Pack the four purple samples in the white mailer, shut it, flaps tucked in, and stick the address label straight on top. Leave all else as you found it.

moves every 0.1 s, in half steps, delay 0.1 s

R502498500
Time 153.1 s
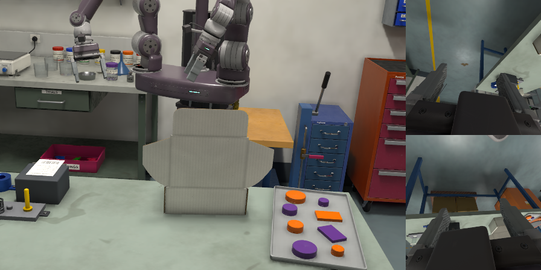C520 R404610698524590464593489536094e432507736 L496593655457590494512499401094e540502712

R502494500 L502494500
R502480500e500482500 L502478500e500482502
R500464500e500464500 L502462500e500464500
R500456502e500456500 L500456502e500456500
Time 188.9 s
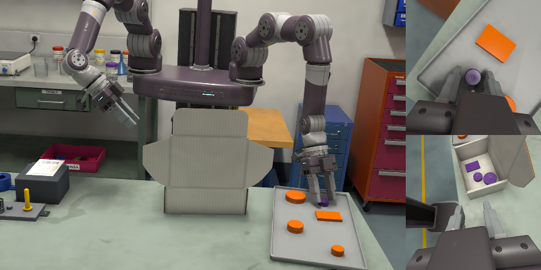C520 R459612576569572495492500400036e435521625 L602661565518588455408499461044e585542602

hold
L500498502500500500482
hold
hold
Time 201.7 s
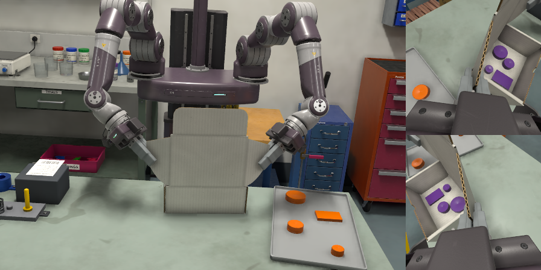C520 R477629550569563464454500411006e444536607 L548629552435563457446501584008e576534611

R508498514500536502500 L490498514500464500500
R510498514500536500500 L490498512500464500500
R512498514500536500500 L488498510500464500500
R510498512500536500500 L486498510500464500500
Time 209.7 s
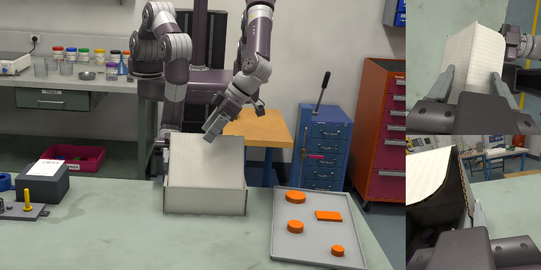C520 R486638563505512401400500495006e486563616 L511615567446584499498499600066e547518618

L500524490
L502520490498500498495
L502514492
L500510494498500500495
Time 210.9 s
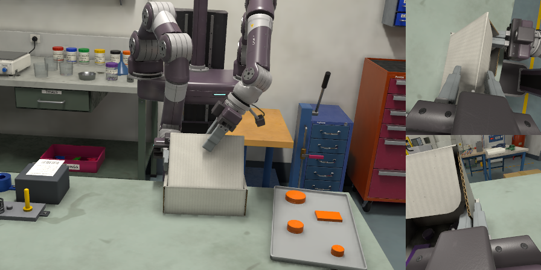C520 R486638563504512401400500496006e486562616 L511620563446584498498501600045e547523614

hold
hold
R500498502 L500498502500500500500
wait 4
L498502504
L498504506502500498500
L498506506
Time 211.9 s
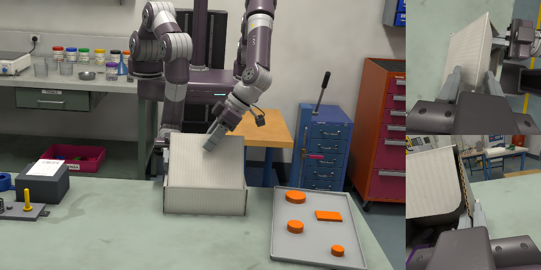C520 R486638563504512401400500496006e487562616 L511620564447585498498501600045e547523614

hold
hold
R500498502500500500520 L498502506
R500498506 L498500506
R499496536
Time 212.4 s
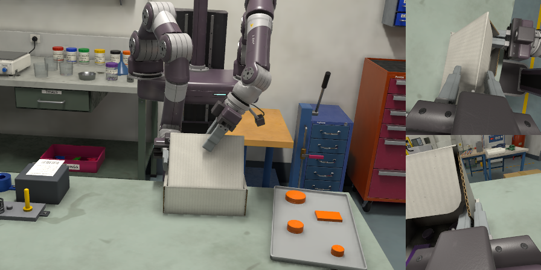C520 R486638563504512401400500496024e487563616 L511620564447585498498501600045e547523614

R498494566500500502500
R486488570498496510500
R468484559498490518500
R451482531499486526500 L498506508492500500500
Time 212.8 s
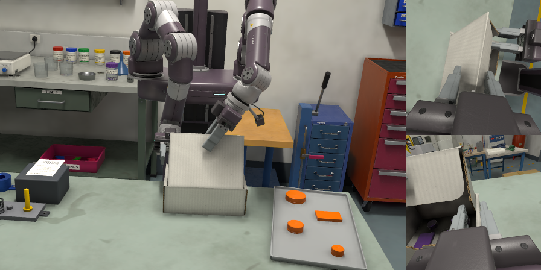C520 R484636575506512401400494493026e487562620 L511620564447585499498500600044e547523614

R440480510499484530500 L496512514482500500500
R436480504499484532500e378474487 L495520520474500501500e500492508
R434480506499486532500e368468512 L497524526470500499500e498494508
R430480508497486532500e366470518 L499528528468500499500e496494508
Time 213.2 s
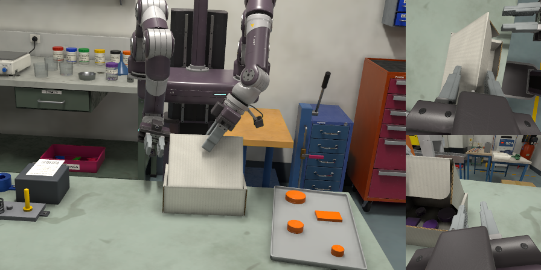C520 R472632578514515402406472482026e462557617 L511623567446583486498516599044e546520617

R426480508497484532500 L499528526468500499500e494502504
R426480508495484532500 L501530524468500497500
R424482508495484532500 L501534522468500497500
R424482510495486532500 L502534518468500499500
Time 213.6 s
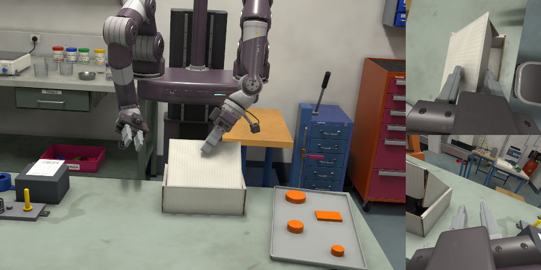C520 R455628580521516404418449473026e434551624 L510630572447577465498540592044e545522618

R422482512495486532500 L502532516468500499500
R422484512495486532500 L502526512474500499500
R422488512495486532500 L502520508482500498500
R420492512495486532500 L502512506502500500500
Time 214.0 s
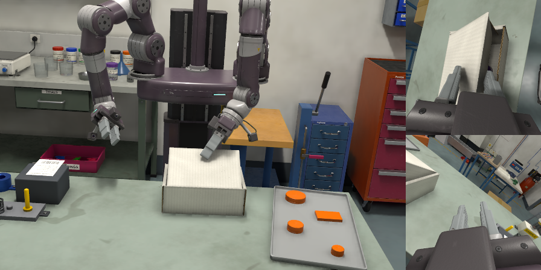C520 R438625582527519406437429468026e418545637 L510636574448569449498558581044e543529615

R418498514493488534504 L502504506522500501500
R418502516493490534500 L502502508532500501500
R418506516491492534500 L500506510536500501507
R418510518491492534500 L500508514538500501500
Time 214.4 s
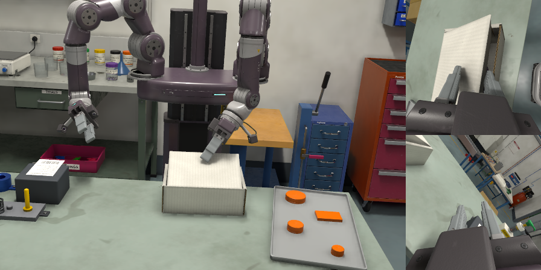C520 R419625585530521407461414467030e409546646 L510637576447575461498545589045e544527615

R416514518491494532500 L500508514538500501507
R416514518491494532500 L500510516538500501500
R420514518491494532500 L500512514538500501510
R432512516491496528500 L502512512538500501500
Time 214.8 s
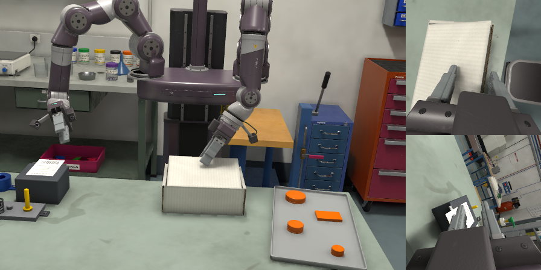C520 R400629589530523407486405472030e401551652 L510640579447583483498518598069e545528612

R448508513493496522500 L502510508534500501504
R472504509496498512500 L502510506528500499500
R494500502500500504500 L504508502522500499500
L502504502512500502500
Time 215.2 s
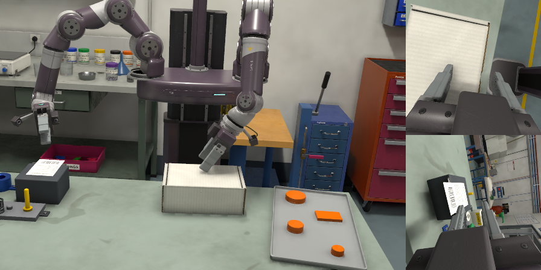C520 R390631592530523407499403476030e398554654 L510642580447585503498495600073e545532609

hold
L502504504502500500500
hold
hold
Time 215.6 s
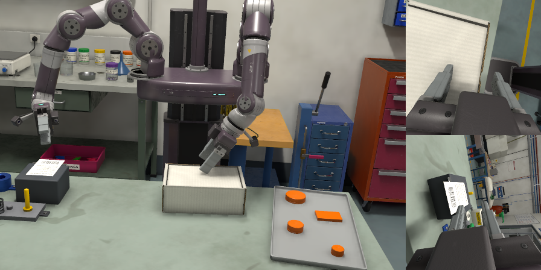C520 R390631591530523407500403476030e398554654 L510642579447584506498492600073e546532609

hold
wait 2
R504496500
hold
hold
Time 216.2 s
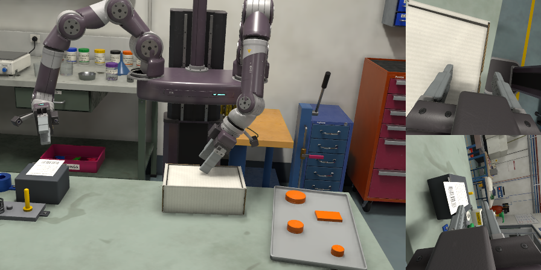C520 R390631591530523407499403476030e398554654 L510642579447585506498492600073e546532609

hold
R512524504 L504478498
R522550503500502502500 L510452490500496500460
R526562499 L523448465498490498460
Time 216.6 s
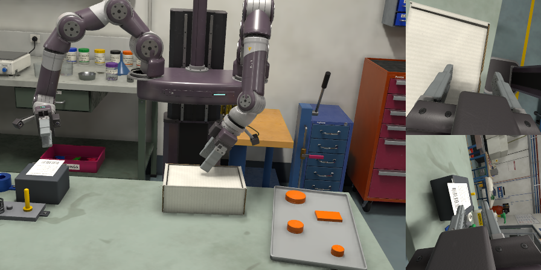C520 R393636591529523407500403476030e398559653 L511637578447585505497492600073e547529611

R526560493500504500500 L536460443494486498460
R519538479 L544468433492482498500
R507512468 L546474433492482498500
R501498470 L540478441492484498460
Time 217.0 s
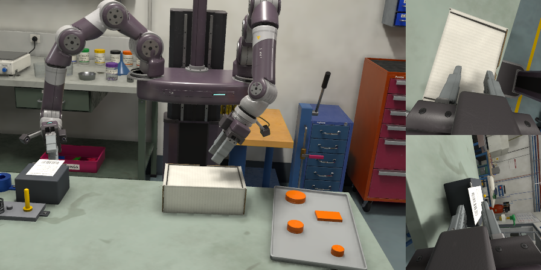C520 R396645586528523407499403476030e399566649 L520630564448585495484497599033e552527611

R501496478 L531482455494488498467
R502496490 L515490478496494498500
L506496494
R500498502
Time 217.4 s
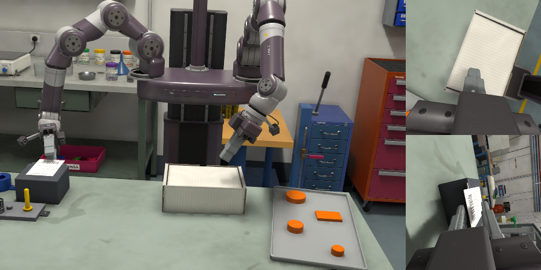C520 R396645583528523407499403476030e399566647 L524627558450586489479500598000e554527611

R500498502500500500470
hold
hold
hold
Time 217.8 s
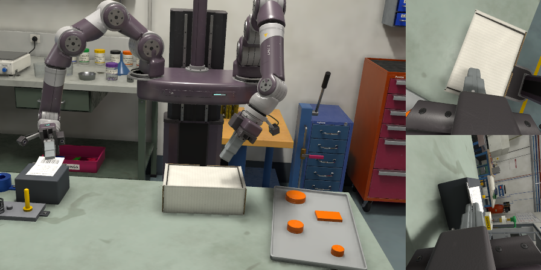C520 R396645583528523407499403476000e399566647 L524627558450586489479500598000e554527611

hold
hold
R502474506500500500500
R504450508
R518436512
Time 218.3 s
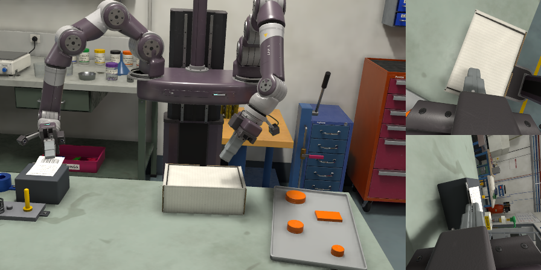C520 R396642583528523407500403476000e400561647 L524628557450586489479500598000e554527611

R540434509
R570452502
R596474495
R610486493498496500500
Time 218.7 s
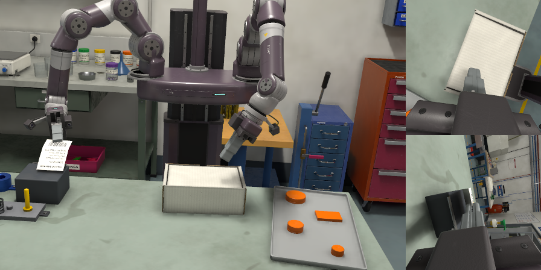C520 R407630584527524407500403475000e408550646 L524627558450586489479500598000e554527611

R612490493
R612492495
R612490497500498500500
R612490495
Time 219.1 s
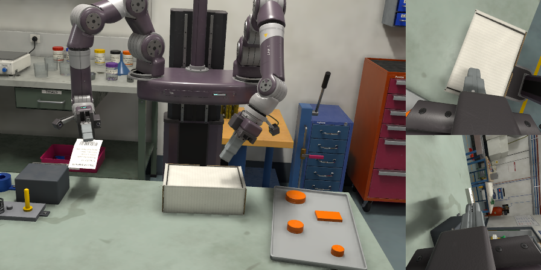C520 R428629582528523407500403476000e416547641 L524627558450586489479500598000e554527611

R612492493500496500500
R612494493
R610496495
R610498497
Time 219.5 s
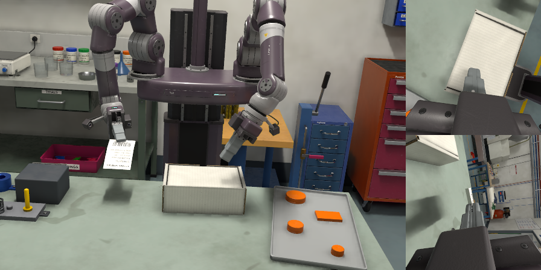C520 R456628580530524407500403475000e439545629 L524627558450586489479500598000e554527611

R612500495498498500500
R612502495
R610502495500498500500
R610502495
